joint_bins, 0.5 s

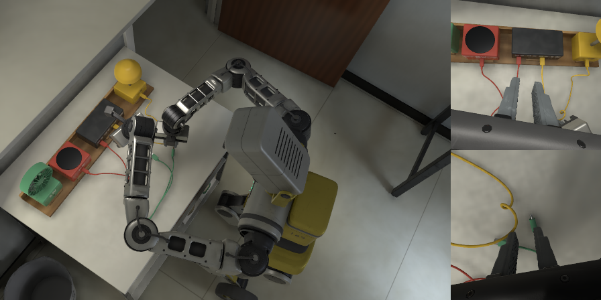R joints 74 35 -79 105 -104 94 -38, 430 -119 68, 4 0 -100, -96 -28 -4, 23. L joints 98 15 -82 83 -108 80 -131, 560 -17 245, 50 -18 -85, -34 -94 -1, 19. Torso joints 330. Base. Camera 167 491 1516, 5 -42 -91, -93 -36 12

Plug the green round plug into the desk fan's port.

111 134 118 129 111 110 123 54 128 128 128 128 128 128 128 45 128 128 128 128
